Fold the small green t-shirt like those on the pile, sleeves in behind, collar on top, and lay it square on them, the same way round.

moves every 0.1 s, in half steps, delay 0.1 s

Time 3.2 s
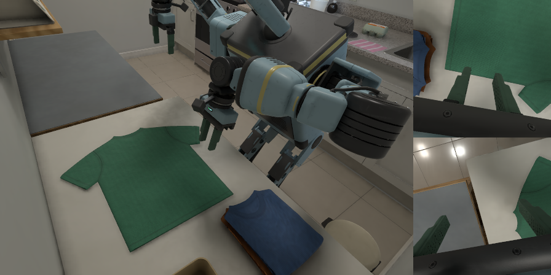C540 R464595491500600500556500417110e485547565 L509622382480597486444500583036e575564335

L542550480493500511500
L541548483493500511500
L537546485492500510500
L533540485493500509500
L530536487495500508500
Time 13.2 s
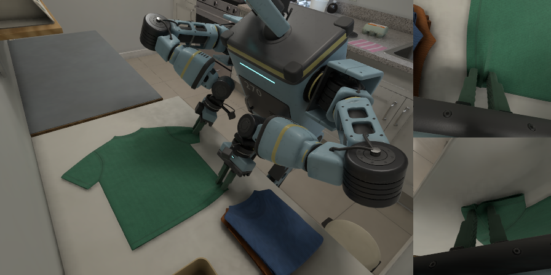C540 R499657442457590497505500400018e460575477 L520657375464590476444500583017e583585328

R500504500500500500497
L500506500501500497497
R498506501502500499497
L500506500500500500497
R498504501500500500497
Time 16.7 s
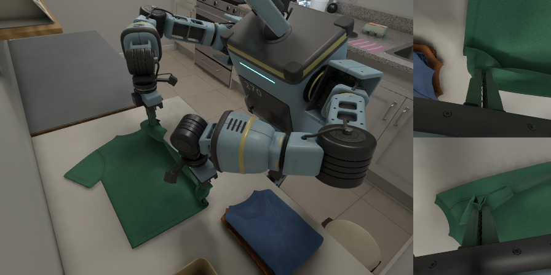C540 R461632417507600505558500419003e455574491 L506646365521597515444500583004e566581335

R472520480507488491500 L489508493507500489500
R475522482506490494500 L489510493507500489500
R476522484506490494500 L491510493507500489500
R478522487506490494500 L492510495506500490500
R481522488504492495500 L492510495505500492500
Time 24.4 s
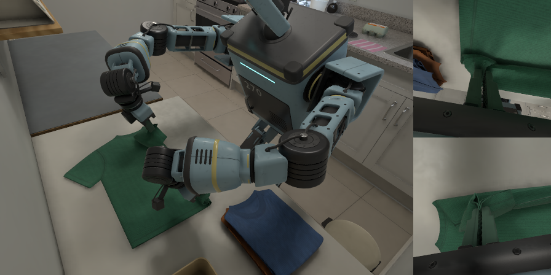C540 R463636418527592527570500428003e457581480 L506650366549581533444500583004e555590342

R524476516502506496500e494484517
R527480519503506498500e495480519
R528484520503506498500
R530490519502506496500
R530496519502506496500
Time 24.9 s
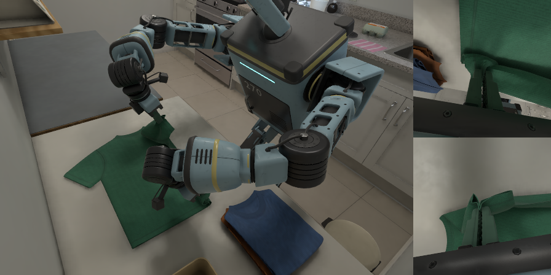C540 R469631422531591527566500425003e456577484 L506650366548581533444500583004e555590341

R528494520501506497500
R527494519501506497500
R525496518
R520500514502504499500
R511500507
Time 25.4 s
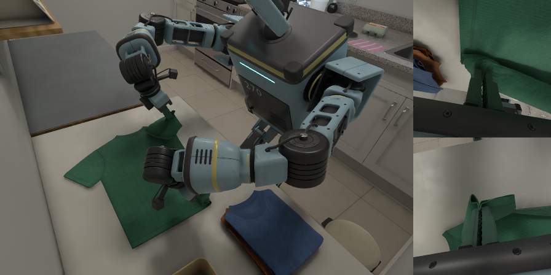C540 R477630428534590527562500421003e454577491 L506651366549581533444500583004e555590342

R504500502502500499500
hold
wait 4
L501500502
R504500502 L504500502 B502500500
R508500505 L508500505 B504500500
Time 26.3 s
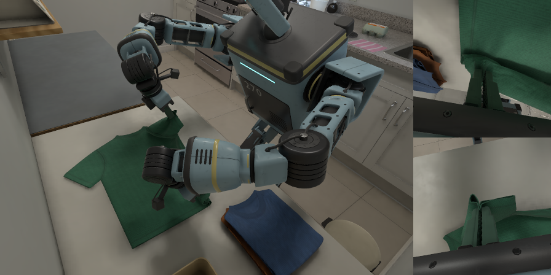C540 R478630428534590527562500421003e454577491 L507651366549581533444500583004e555590341

R511500507 L511500507 B507500500
R515500510 L515500510 B509500500
R517500513 L517500513 B511500500
R520500514 L520500514 B512500500
R521500516 L521500516e517490490 B514500500
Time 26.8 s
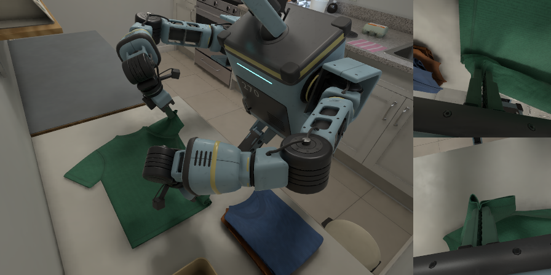C540 R478630428534590527562500421003e449577490 L507650366548581533444500583004e555589336

R524500516e499492514 L524500516 B515500500
R524500516 L524500516 B515500500
R524498516 L525500518 B514500500
R524498516 L525500518 B514500500
R524500516 L523500515 B514500500
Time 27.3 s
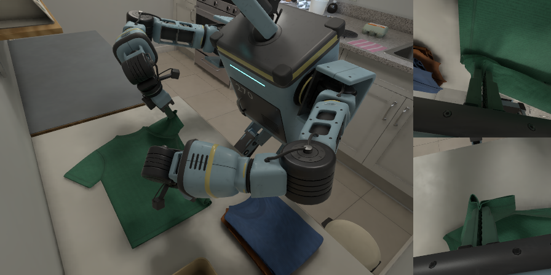C540 R478630428534590527562500421003e442576489 L507651366548581533444500583004e553588328

R520500514 L519500512 B513500500
R516500511 L516500511 B510500500
R515500510 L513500511 B508500500
R512500509 L512498509 B506500500
R508500505 L508500505 B504500500
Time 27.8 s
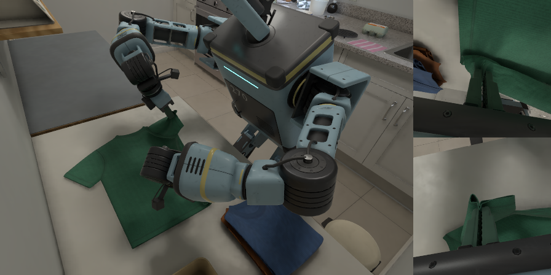C540 R478630428534590527562500421003e437576488 L506651366549581533444500583004e551588324

hold
hold
hold
hold
hold
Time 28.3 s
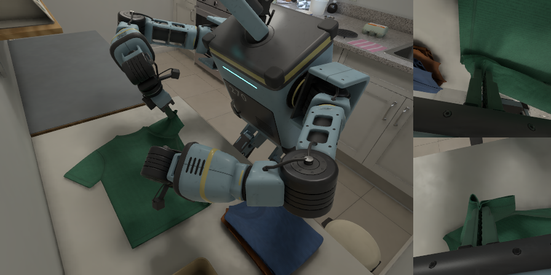C540 R478630428534590527562500421003e437576487 L507651366548581533444500583004e551588323

hold
hold
R497508499502498496500 L500500500501500497500
R495516496504496495500 L500502500504500495500
R492520495506496494500 L500502500505500492500
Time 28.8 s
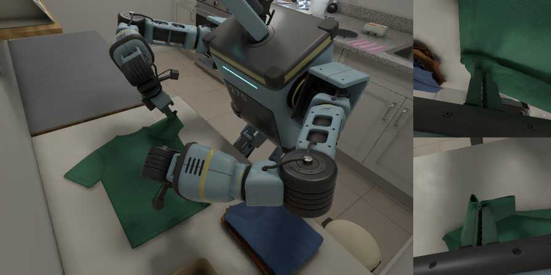C540 R477632428536589529563500422003e437577486 L507651366550580534444500583004e550589324

R490522494506496494500 L500502500507500491500
R489524493507494491500 L499502498507500491500
R488522491507494491500 L497502499507500491500
R484522489507494491500 L497502499507500491500
R480522486508492493500 L499502498507500491500
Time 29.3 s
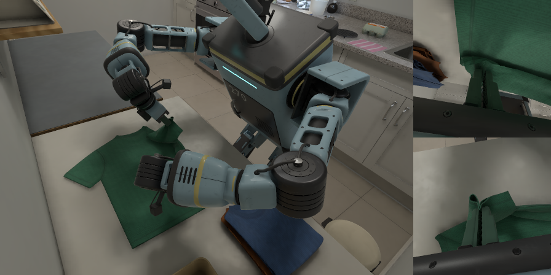C540 R474638425541584536567500425003e437583481 L506651366556573539444499583004e547591325

R479522484509492492500 L500500500506500490500
R476520484509492492500 L497500499504500491500
R475520485508492490500 L497502499505500492500
R475518485508492490500e513512467 L497502499507500491500
R476518484508492493500e515500463 L499502498507500491500
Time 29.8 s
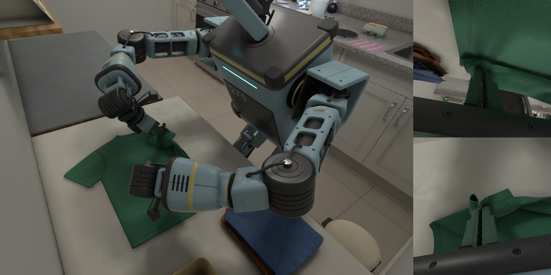C540 R467643421545576547572500431003e440589472 L506651365562566542444500583004e544594327

R477516481506492494500e518492459 L498502497505500492500
R478514483508492493500e520494460 L498502497505500492500
R477512485507492496500e520500456 L497502499505500492500
R477512485507492496500e521506462 L497504499503500494500
R480510486506494494500e521510464 L496502498504500495500
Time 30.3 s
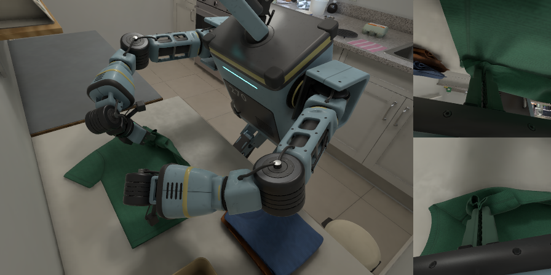C540 R462647417545571554577500436003e444588463 L505652365566560545444500583004e542596329

R484508489504496495500e518514471 L498500497504500495500e490498506
R486508492503496498500 L499502498502500496500e490494506
R492504495502496499500
hold
hold
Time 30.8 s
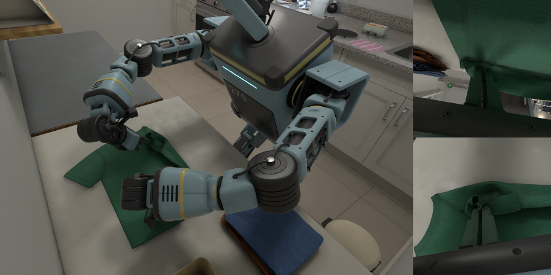C540 R458648415545567559579500439003e448591456 L504652364568557546444499583004e540596331

hold
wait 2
R492502498498502501500 L497500502
R483502499498502504500 L493500504
R478502499496502505500 L490500506
R474502499493502504500 L488500507
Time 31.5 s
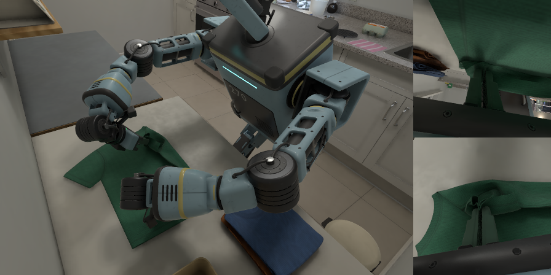C540 R456649414545568558579500438003e448591456 L504652365568557546444500583004e539596331

R473504497493502504500 L487500505
R473502497494502506500 L487500505
R476502498494502506500 L490500506
R481502500496502505500 L491500505
R490502499
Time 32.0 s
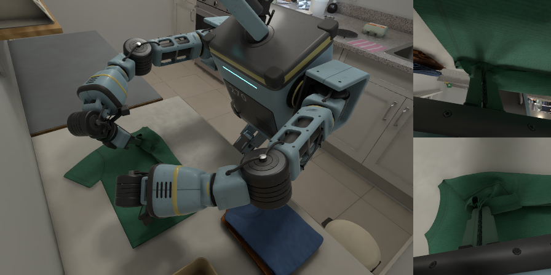C540 R449649414543574552577500436003e447590457 L500652367568557546444499583004e536597334

hold
R500500500
L500500500
hold
L500500500502500499532
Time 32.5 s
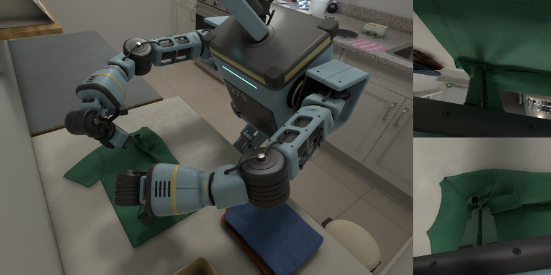C540 R448649414542574552577501436003e447590457 L500652367568557546444499583004e536597334

hold
hold
hold
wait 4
L494498494497500502500
L484492484493500509500
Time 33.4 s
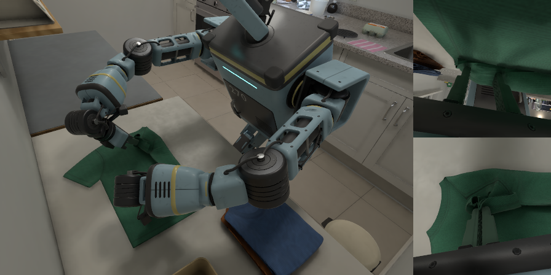C540 R448649414542574552577501436003e447590457 L500652367568556547444499583036e535597334

L474488476491500512500
L472486472490500515500
L471484471488500519500
L471482471484500521500
L471482471484500524500e508462493
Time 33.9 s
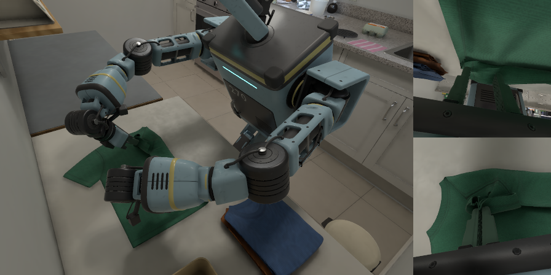C540 R448649414543574552577501436003e447590457 L493649360559570541444499583036e535591334

L471482471484500524500
L474482471482500525500
L476482475482500525500
L478482478485500523500
L482482481487500522500
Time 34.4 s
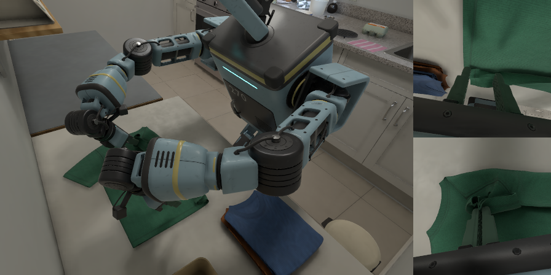C540 R448649414543574552577501436003e447590457 L485644352541587528444500583036e539583331

L486484485488500519500
L488486488489500516500
L491492493491500512500
L496496498
hold
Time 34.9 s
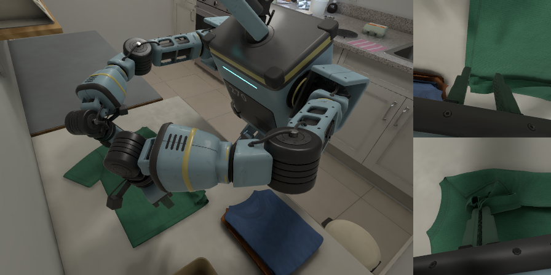C540 R448649414543574552577501436003e447590457 L482640349528594519444499583036e543579329

hold
R494506494493500504510
R488510488489500509500
R485512486486500511500
R483514482485500514500
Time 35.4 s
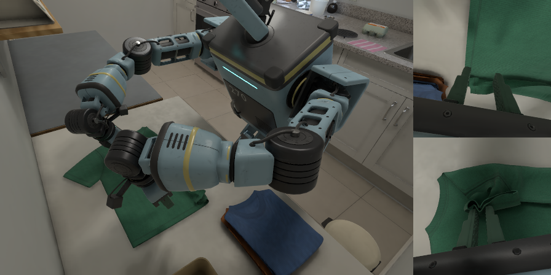C540 R446651412539579548577500436013e446589459 L482640349528594519444499583036e543579329

R480512482483500515500
R480510482481500516500
R477508481478502518500
R476504479478504518500
R476502479478504518500
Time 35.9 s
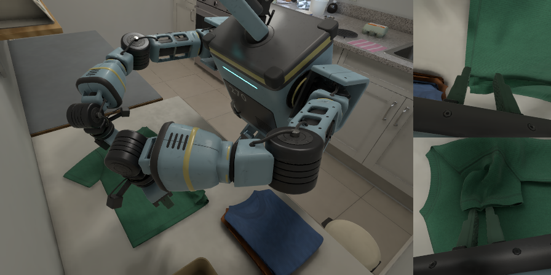C540 R441654408528590534577500436013e444587462 L482640349528594519444499583036e543579329

R477504481477502520500
R478502483477504520500e488478526
R479500484478504518500
R482496485481504516500
R486488488485504514500
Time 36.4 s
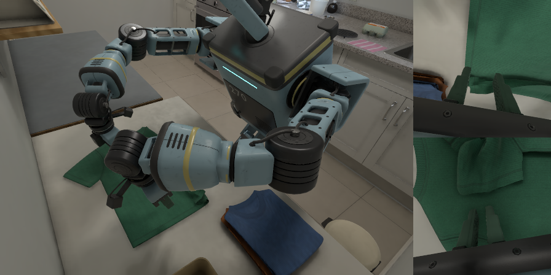C540 R435654402510599512574500433013e441581471 L482640349528594519444499583036e543579329

R488476488488504512500
R490468492491502508500
R491464493491502508500
R494468494492504507500
R498482497
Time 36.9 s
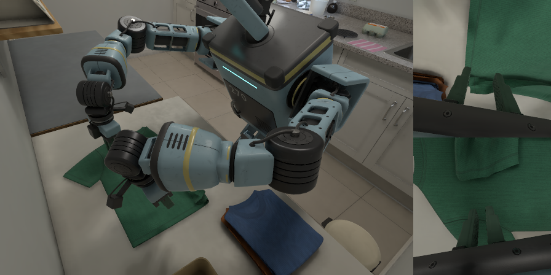C540 R432648400502600502573500431013e440577474 L482640349528594519444499583036e543579329

R499496498
R500500500
hold
R504498502500500500513 L503500501
R513496511500502500500 L515500510497500502500
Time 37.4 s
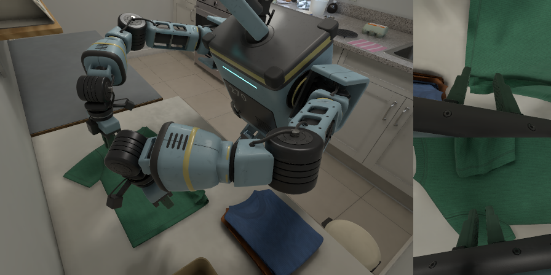C540 R431645399500600500572500430013e440576475 L482640349528594519444499583036e543579329

R528492520500504500500 L526502520494500506500
R541490529500506500500 L535502528494500510500
R546490535500508500500e496476533 L540504532493500511500e543482479
R551494539500510500500 L544506535491500512500e541482483
R553496543500510500500 L545508536492500514500e545484482
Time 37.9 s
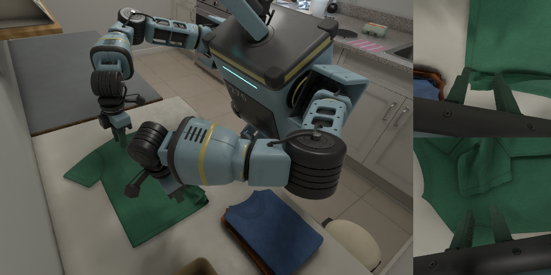C540 R441643406500600500568500427026e439570483 L491641356520597513444500583036e553575324

R555498546502510499500 L546508535492500514500e542490484
R555502546502510499500 L545512534491500512500
R554508545500508500500 L543516533491500512500
R552514544500508500500 L540520532493500511500
R545520541502508499500 L537524527494500510500
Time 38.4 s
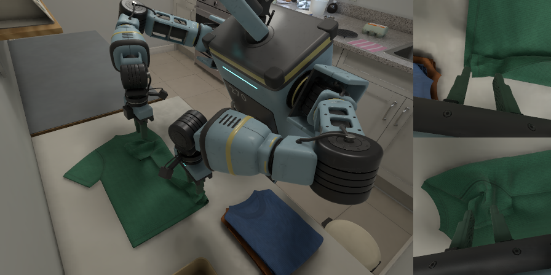C540 R455643418499600500562500421026e438568491 L502644364508599506444500583036e561574321

R540524537502508499500e498500513 L532526523495500508500
R535526532500506500500e499500510 L528526520495500508500
R530522527500504500500 L521524516495500508500
R516514516 L512514509
hold
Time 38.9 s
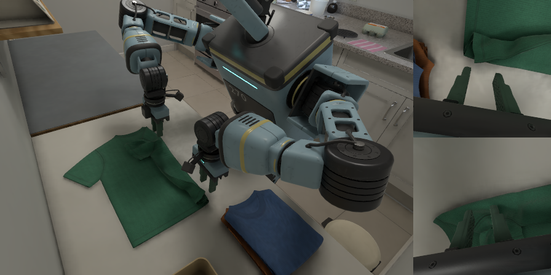C540 R466650427499600500556500417026e437568494 L510651370500600500444500583036e565576319

hold
hold
hold
hold
R494506497500500500504 L491508505500500500496
R486512492 L483516510
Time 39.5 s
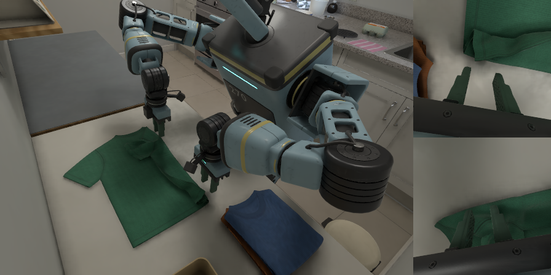C540 R466650428500600500556500417026e437569495 L511651370499600500444500583036e565576319

R479516489 L480516509
R477514488 L482512506
R475512485 L478506494e483494507
R474510483 L472504484e487498505
R470510481 L467502475500500500497e490502503
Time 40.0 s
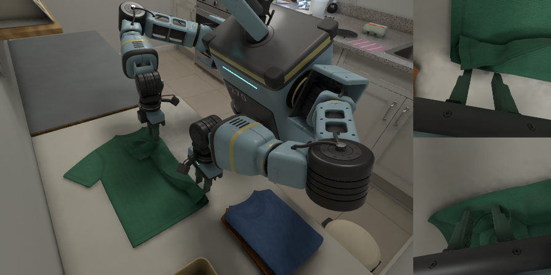C540 R460654424500600500556500417030e437572493 L505655371500600500444500583032e559577321

R467508480 L467504471
R464504479 L468504473
R463502477 L470504476
R461502474 L468504477
R460502472 L470504476
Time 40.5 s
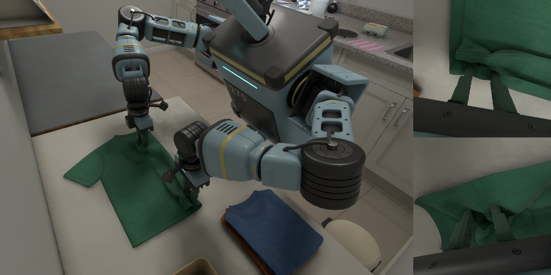C540 R451655419500600500556500417030e437575490 L496655364500600500444500583029e556579322

R459502471e503502482 L470504476
R459502471498498501500 L471502478
R459500471497496502500 L472500477e487494505
R457498470498494504500e501506495 L472498477e488494507
R457500470498492504500e504506475 L472500477
